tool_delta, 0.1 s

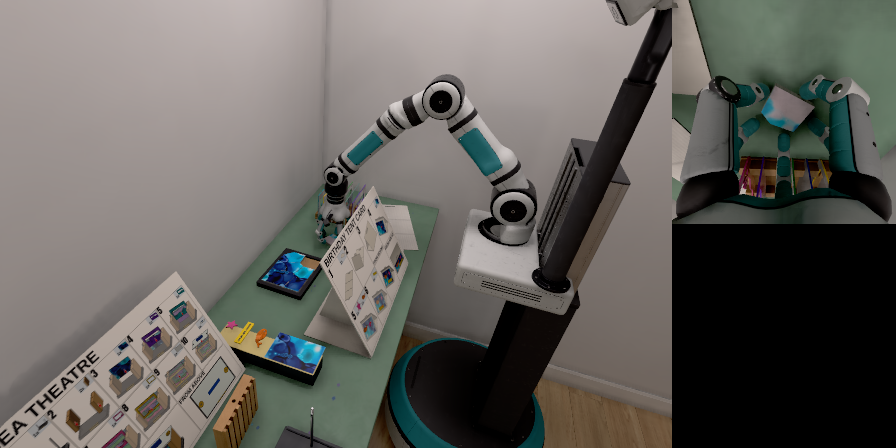R 28 817 1163, 0 100 0, -34 0 94, 65, tips 0 -41 147, 40 -13 146, 24 33 147, -24 32 147, -40 -13 146. Base. Camera 841, 2 55 84, 100 -4 0

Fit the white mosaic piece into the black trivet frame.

R500500505500500500490t500505500i495501500m497496500r504495500l504502500
